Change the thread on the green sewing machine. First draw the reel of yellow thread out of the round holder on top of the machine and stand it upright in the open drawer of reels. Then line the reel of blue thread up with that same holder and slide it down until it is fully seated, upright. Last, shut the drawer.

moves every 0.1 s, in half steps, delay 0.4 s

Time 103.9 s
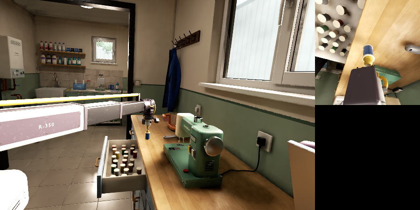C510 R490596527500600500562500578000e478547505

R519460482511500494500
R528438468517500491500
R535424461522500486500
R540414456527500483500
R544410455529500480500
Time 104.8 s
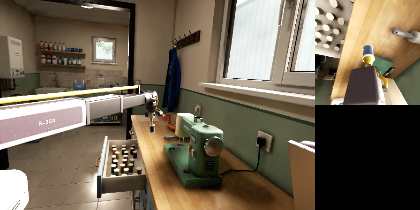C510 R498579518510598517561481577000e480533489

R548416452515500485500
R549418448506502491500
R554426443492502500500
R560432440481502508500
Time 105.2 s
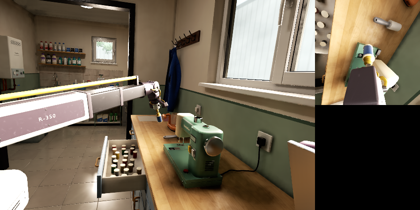C510 R507560509526590536557456570000e481520471

R565440435474502513500
R566452430471502518500
R571464425470500522500
R573476425472500524500
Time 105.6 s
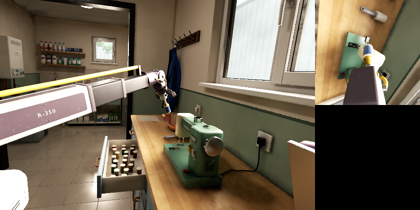C510 R518542497532586539554449567000e487506460

R575484422474500523500
R571490425476500523500
R568496430479500520500
R558504440485500517500
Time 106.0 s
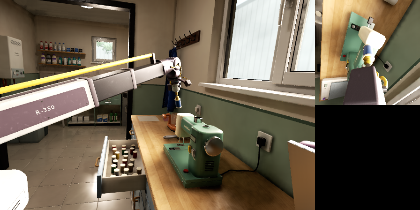C510 R532532483521595521559470575000e505492455

R542514455490500510500
R527522470
R513528485
R503528495
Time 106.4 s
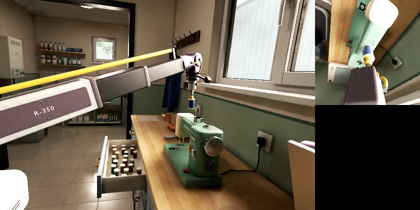C510 R549529465503600503562496578000e531488448

R500522500
R500514502
R500506502
hold
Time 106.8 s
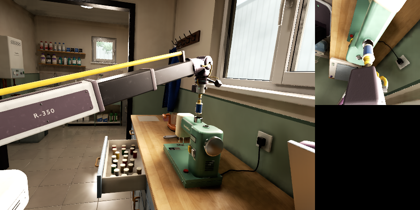C510 R554534459500600500562500578000e535493445

R500502500
hold
R500500500
hold
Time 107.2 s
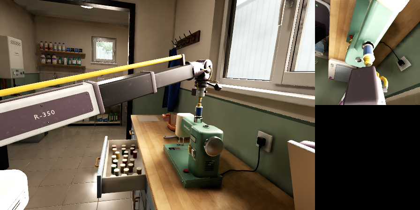C510 R554537459500600500562500578000e535495445

hold
R500504500
R500510500
R500512500
R500514500
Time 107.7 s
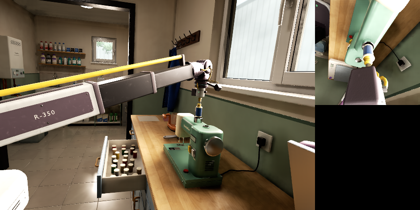C510 R554537460500600500562500578000e535495445

R500516500
R500518500
R500518500
R500518500
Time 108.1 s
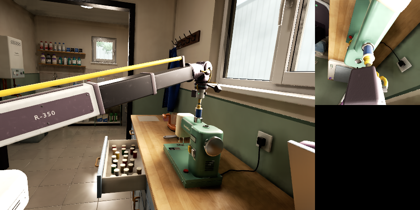C510 R554539460500600500562500578000e535496445

hold
R500506500
hold
hold
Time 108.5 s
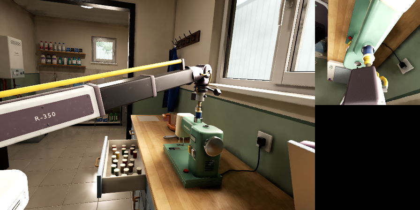C510 R554543460500600500562500578000e534499445

R500506500500500500530
hold
hold
hold
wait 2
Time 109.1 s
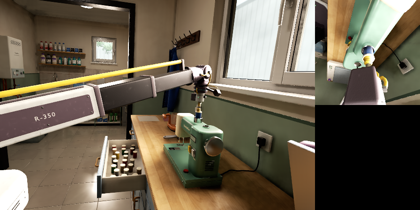C510 R554543460500600500562500578000e534500445

hold
hold
R500480500
R498458500
R488452500502500498500
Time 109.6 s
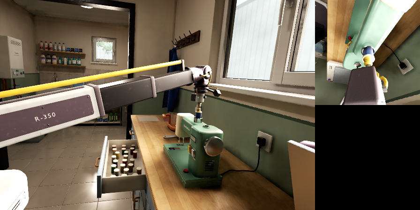C510 R554543460500600500562500578040e534500445

R474458503505502493500
R452476507510502488500
R432498509513502485500
R414522510517502480500
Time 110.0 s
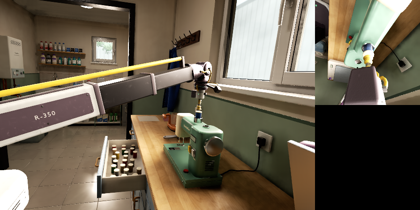C510 R554538460500600500562500578040e534497445

R405540512520502478500
R403550513524502477500
R403554515528502476500
R405558514528502476500
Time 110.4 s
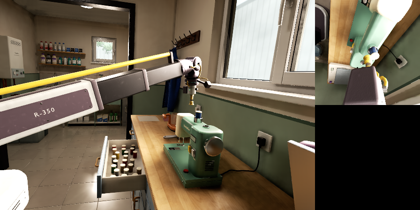C510 R540536461512599509563485577040e515495442

R405560512528502478500
R405560512529502482500
R407558512526502487500
R407560512523500493500
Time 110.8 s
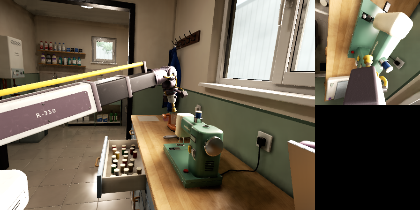C510 R519547464529592527559461570040e488508434

R405562512518500499500
R407560514511500504500
R407560514507498507500
R407560514506498509500
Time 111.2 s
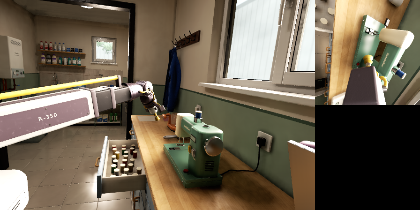C510 R502559467538582542555443561040e469520429

R405560512502500512500
R405560512497500517500
R407560512490500520500
R407560512485500519500
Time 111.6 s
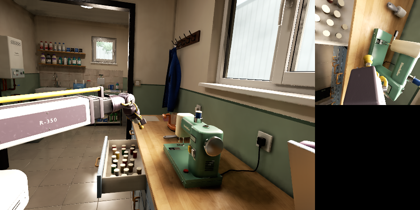C510 R482572470536580549556440557040e452533426

R407560514485500517500
R407560512487502509500
R407560512489504496500
R407560512491506485500
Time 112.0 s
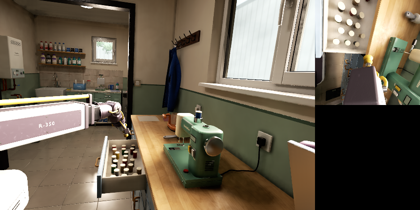C510 R459586473525586544564451559040e435544429

R407560514494508481500
R405560514499508476500
R407562514503508471500
R417568512504508469500
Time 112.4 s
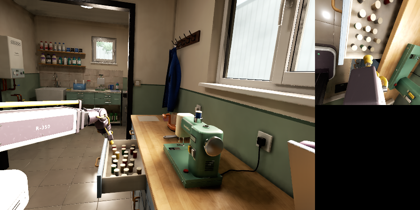C510 R441598475526589537566456561040e423550433

R429578512504508467500
R455588511506506468500
R482594510507506472500
R506596509504504477500
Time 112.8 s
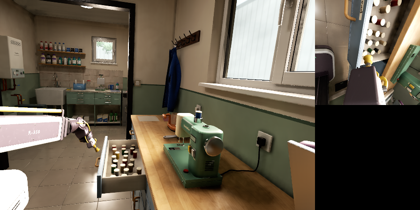C510 R419613478548581534558442557040e394567437

R518592507503502483500
R519574504500502492500
R515546501
R508524500
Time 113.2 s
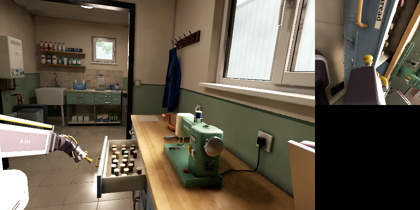C510 R414633480565567535546428552040e383589441

R502508500500500500500
hold
hold
R513498504
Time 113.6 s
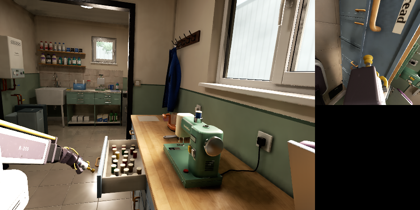C510 R417644481568565535544426551040e384600442

R528498507
R536500509
R542500508
R555500512
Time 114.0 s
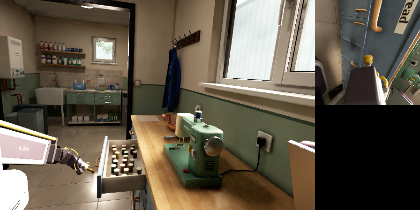C510 R417644481568564535544426551040e384600442

R570500513
R581500517
R585502518
R585502518
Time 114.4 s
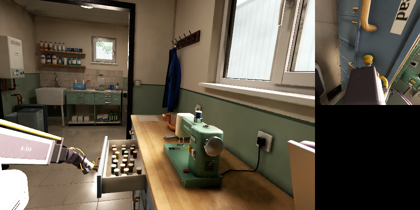C510 R425644483568565535544426551040e390600444

R587502518
R585502518
R583504519
R583502519
